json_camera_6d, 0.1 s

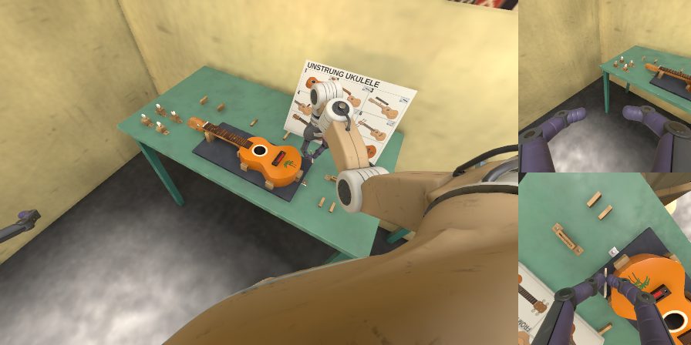R 189 -59 744, 5 62 78, -97 22 -11, 0, tips 0 -6 146, 0 9 146. L -501 87 426, -20 -42 89, 97 -18 13, 47, tips 0 32 130, 0 -31 131. Base. Head -28 54. Camera 685, 0 -58 -81
{"right": {"position": [0.189, -0.059, 0.744], "rotation": [0.242, 0.749, -0.617, -0.969, 0.222, -0.111], "gripper": 0.000, "thumb": [0.000, -0.006, 0.146], "index": [0.000, 0.009, 0.146]}, "left": {"position": [-0.501, 0.087, 0.426], "rotation": [-0.105, -0.890, -0.444, 0.975, -0.181, 0.132], "gripper": 0.047, "thumb": [0.000, 0.032, 0.130], "index": [0.000, -0.031, 0.131]}, "base": [0.000, 0.000, 0.000], "head": [-0.491, 0.945]}

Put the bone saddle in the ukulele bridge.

{"right": {"position": [0.174, -0.064, 0.745], "rotation": [0.500, 0.652, -0.571, -0.848, 0.501, -0.170], "gripper": 0.000, "thumb": [0.000, 0.000, 0.144], "index": [0.000, 0.000, 0.142]}, "left": {"position": [-0.501, 0.087, 0.426], "rotation": [-0.105, -0.890, -0.444, 0.975, -0.180, 0.132], "gripper": 0.047, "thumb": [0.000, 0.033, 0.131], "index": [0.000, -0.032, 0.131]}, "base": [0.000, 0.000, 0.000], "head": [-0.490, 0.945]}
